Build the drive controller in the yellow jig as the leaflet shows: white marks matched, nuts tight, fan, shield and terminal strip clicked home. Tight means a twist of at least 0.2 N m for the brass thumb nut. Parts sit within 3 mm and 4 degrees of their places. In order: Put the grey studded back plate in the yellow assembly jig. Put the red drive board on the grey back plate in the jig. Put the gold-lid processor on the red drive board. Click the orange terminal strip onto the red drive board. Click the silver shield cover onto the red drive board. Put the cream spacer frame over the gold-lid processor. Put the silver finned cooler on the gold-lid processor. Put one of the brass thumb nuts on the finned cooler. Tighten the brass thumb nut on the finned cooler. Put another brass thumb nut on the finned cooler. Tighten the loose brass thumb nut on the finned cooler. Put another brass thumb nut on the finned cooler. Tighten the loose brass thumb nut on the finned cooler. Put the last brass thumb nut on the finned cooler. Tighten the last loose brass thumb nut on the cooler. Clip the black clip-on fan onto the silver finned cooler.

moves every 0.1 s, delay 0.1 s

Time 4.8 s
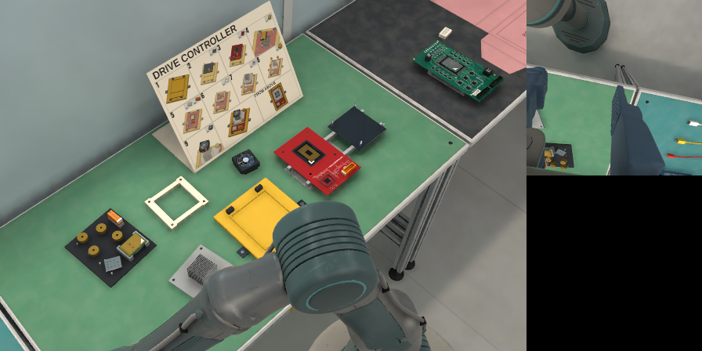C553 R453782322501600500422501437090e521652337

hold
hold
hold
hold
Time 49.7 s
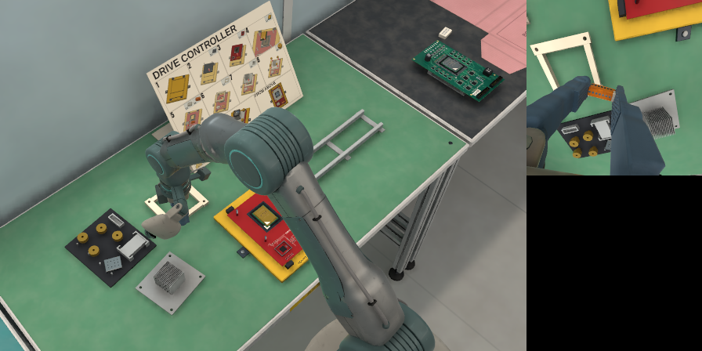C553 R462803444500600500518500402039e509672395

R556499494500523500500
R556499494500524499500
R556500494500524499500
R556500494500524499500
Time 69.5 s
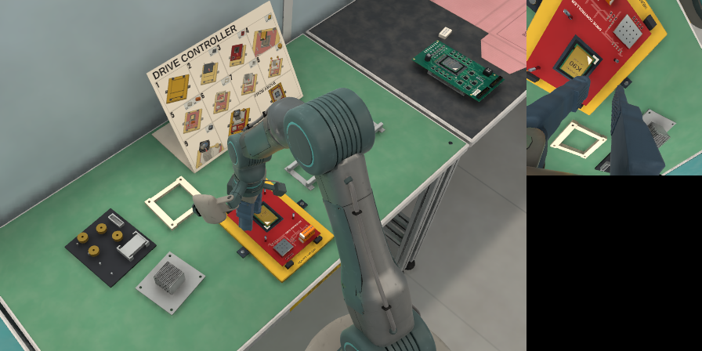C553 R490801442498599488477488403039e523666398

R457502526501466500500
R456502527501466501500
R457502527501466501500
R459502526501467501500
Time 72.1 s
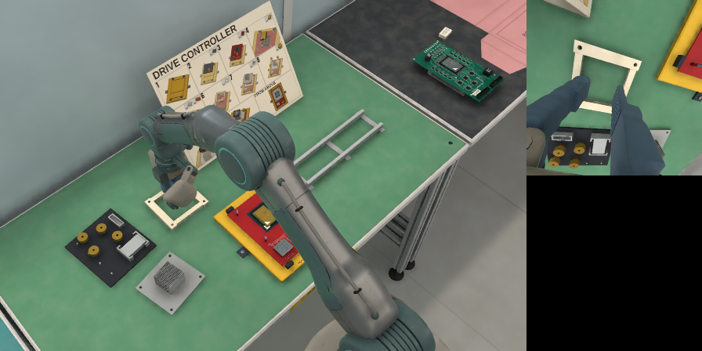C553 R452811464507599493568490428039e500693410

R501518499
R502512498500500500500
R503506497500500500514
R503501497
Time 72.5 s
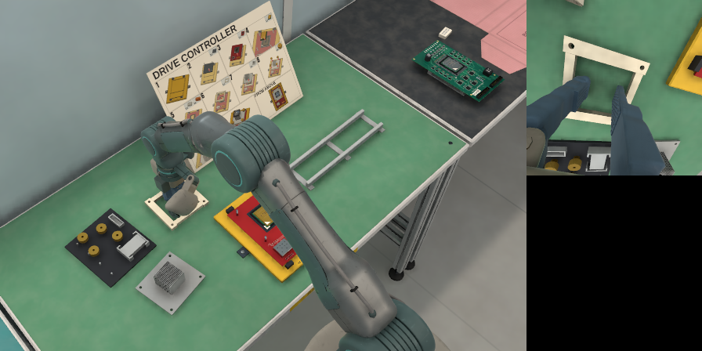C553 R453817463507599492568489428040e499695411

hold
hold
hold
hold
R500489500
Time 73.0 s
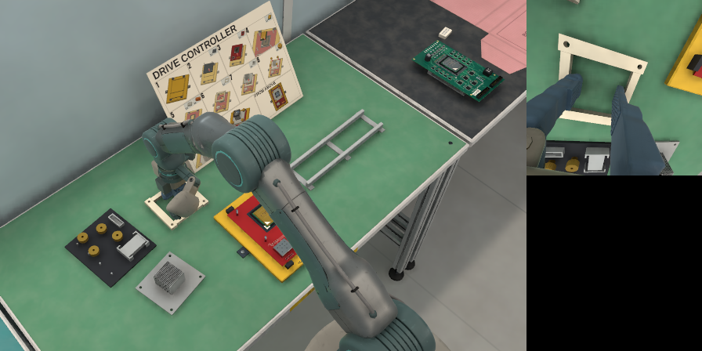C553 R453817463507599493568490428050e499695411

R501479499
R503469498500502500500
R506468497500505500500
R512477497500511500500
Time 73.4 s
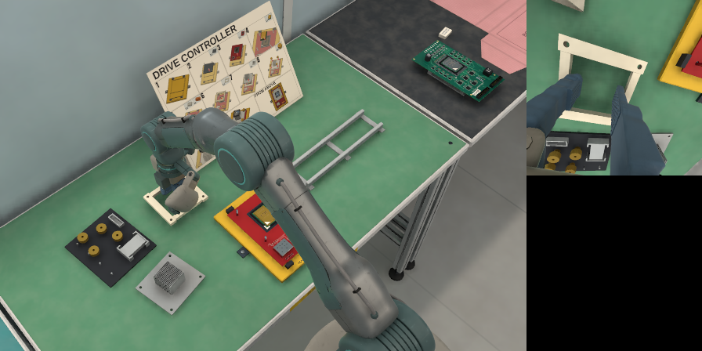C553 R454808462507599493567490426050e502689408

R518490495499516500500
R520497494499518500500
R521498494500518500500
R521498494500518500500
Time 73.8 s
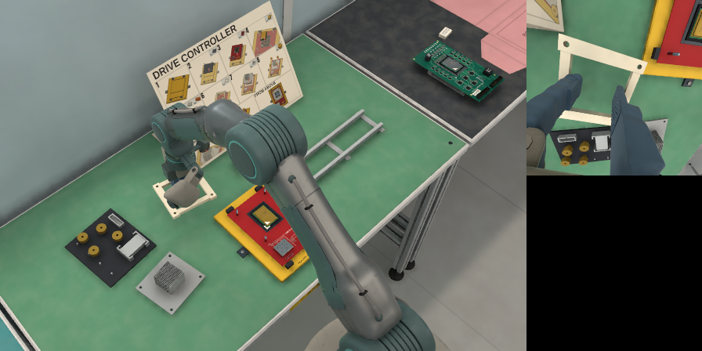C553 R461805460505599491548489413050e507683407

R521499494500519500500
R520499494500519500500
R520498494500519500500
R520498494500518500500
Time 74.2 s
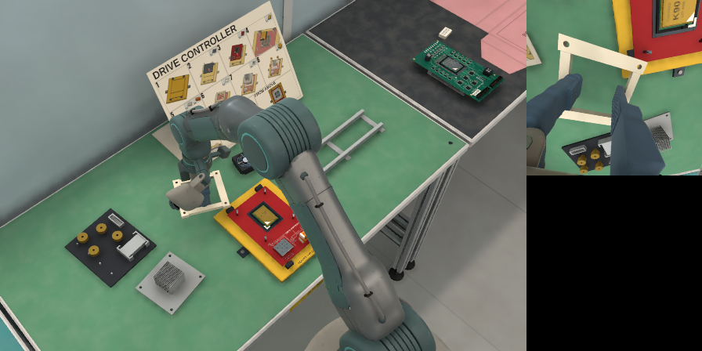C553 R470805458502599490521489403050e513678406

R520498494500518500500
R521498494500519500500
R521498494500519500500
R521499494500518500500
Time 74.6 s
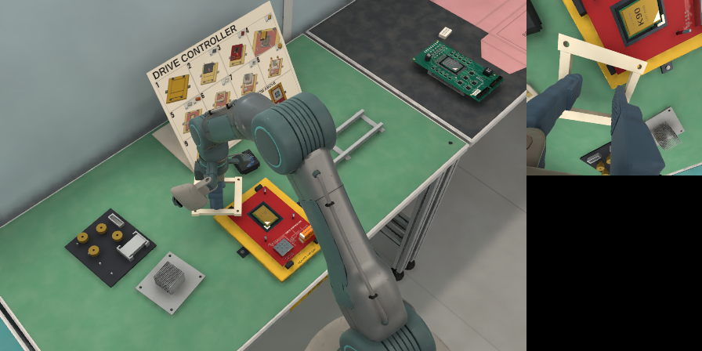C553 R478804456500599490493490401050e518674405

R520499494500518500500
R520498493500518500500
R521498494500519500500
R520498494500519500500
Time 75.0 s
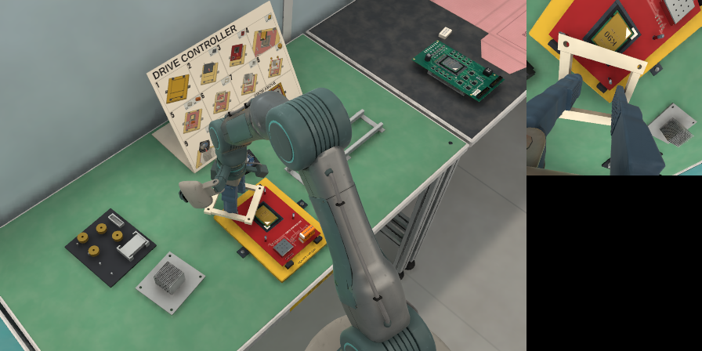C553 R487804453497599490466490406050e523670403

R520498494500518500500
R520499494500518500500
R520499494500518500500
R517498495500516500500
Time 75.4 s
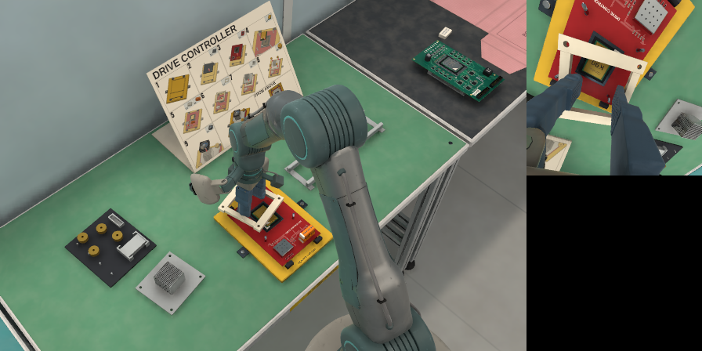C553 R496804451494599491441489420050e529667402

R515499495500513499500
R510500496500509499500
R506501498500505500500
hold
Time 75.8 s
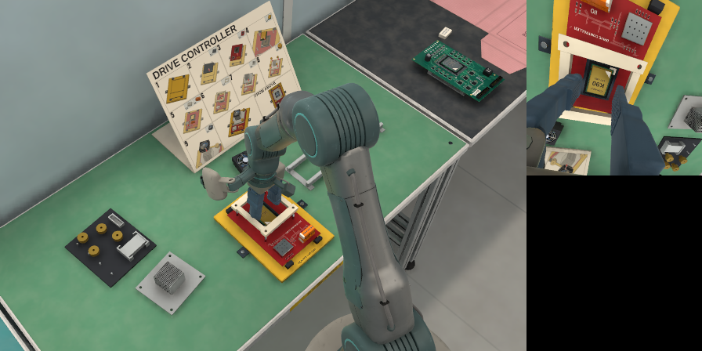C553 R501805450493599492428489431050e531666401

hold
R500499498
hold
hold
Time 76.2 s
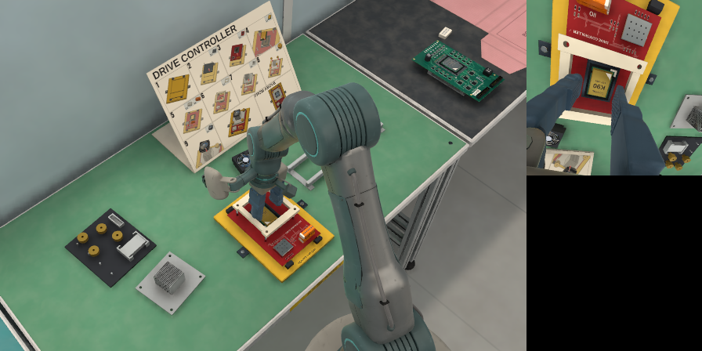C553 R501805450492599492428489432050e531666401

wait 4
R499502499
R498505498
R499506498501500499500
R500505498
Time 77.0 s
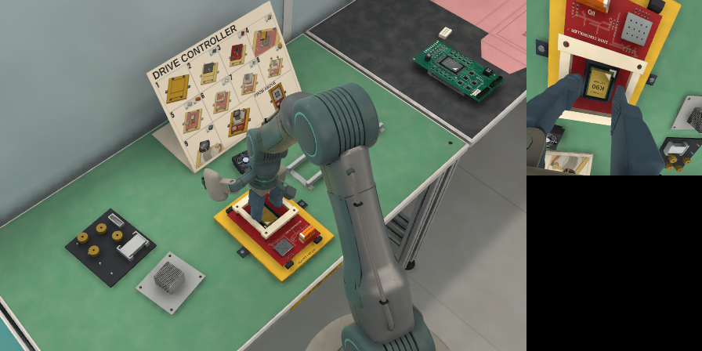C553 R501807449493599492428489432050e530667402

R500507499
R500510499
R500510499
R500507499
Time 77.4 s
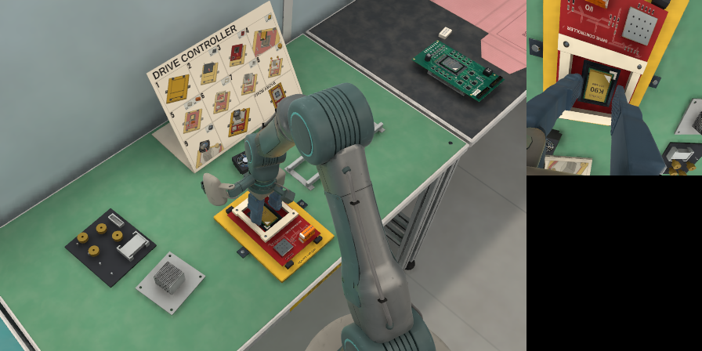C553 R501811449493600493428490432050e529669405

R500503499
hold
hold
R500499499500500500490
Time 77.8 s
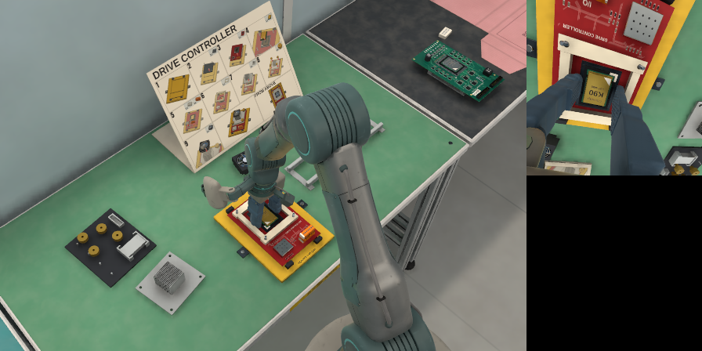C553 R501812449493600493428490432051e528670405

R500499499500500500490
R500499499500500500490
hold
hold
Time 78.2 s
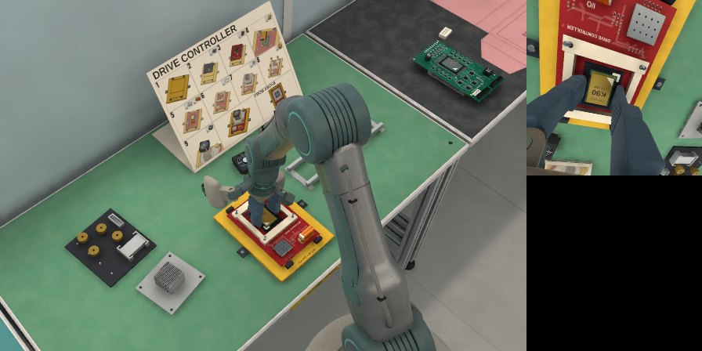C553 R501812450494600494428491432044e528669405

hold
R500499498
R501497498499500501508
R501496499
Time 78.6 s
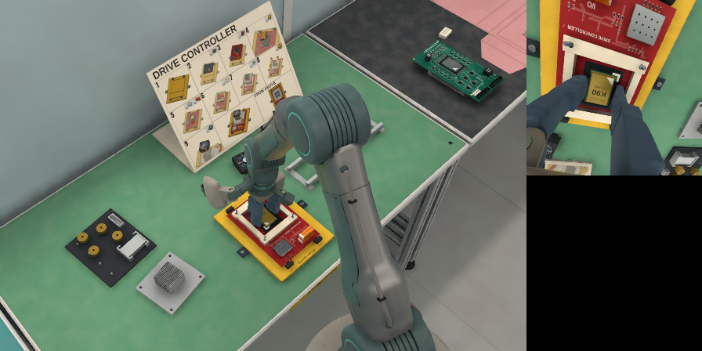C553 R501812449494600493428491431040e529669405

hold
hold
hold
hold
R500490499
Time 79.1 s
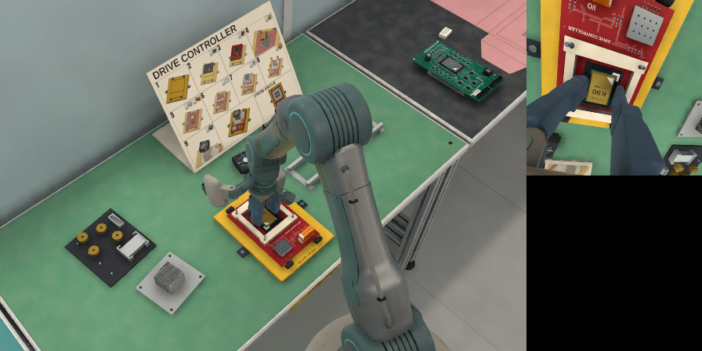C553 R501811450493600493428490432042e529669405

R500481499
R498472497500502500500
R493469494500505500519
R480476487501514499500
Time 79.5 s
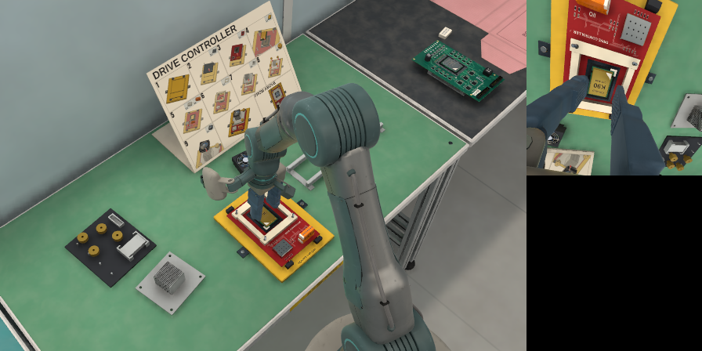C553 R500801449493600493425490434042e531664398

R466488479501523499500
R458495474501529499500
R456497473501531498500
R457498473500531499500
